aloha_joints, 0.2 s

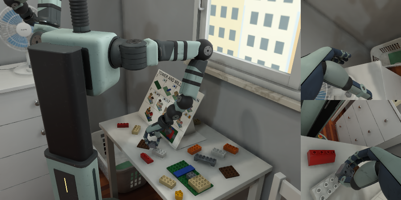R joints 92 40 -12 124 -33 0 -148, 175 -236 57, -1 0 -100, -9 100 0, 26, tips 13 19 104, 21 58 106, 5 58 105, -8 35 47. L joints 157 -2 -95 132 -73 -26 -45, 276 428 467, 0 0 -100, -100 0 0, 81, tips 13 10 103, 18 -89 104, 3 -90 105, -11 -90 102. Torso joints 798. Base. Camera -792 -671 792, 82 38 -43, 41 -91 -1
[2.748, -0.040, -1.666, 2.300, -1.277, -0.462, -0.784, 1.00, 0.013, 0.010, 0.103, 0.018, -0.089, 0.104, 0.003, -0.090, 0.105, -0.011, -0.090, 0.102, 1.614, 0.706, -0.201, 2.159, -0.580, 0.005, -2.585, 0.32, 0.013, 0.019, 0.104, 0.021, 0.058, 0.106, 0.005, 0.058, 0.105, -0.008, 0.035, 0.047, 0.798, 0.000, 0.000, 0.000]

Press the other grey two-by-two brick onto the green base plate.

[2.747, -0.040, -1.666, 2.300, -1.276, -0.461, -0.784, 1.00, 0.013, 0.010, 0.103, 0.018, -0.089, 0.104, 0.003, -0.090, 0.105, -0.011, -0.090, 0.102, 1.642, 0.893, -0.324, 2.144, -0.678, -0.033, -2.595, 0.14, 0.015, 0.040, 0.098, 0.019, 0.046, 0.103, 0.005, 0.048, 0.102, -0.008, 0.036, 0.047, 0.798, 0.000, 0.000, 0.000]
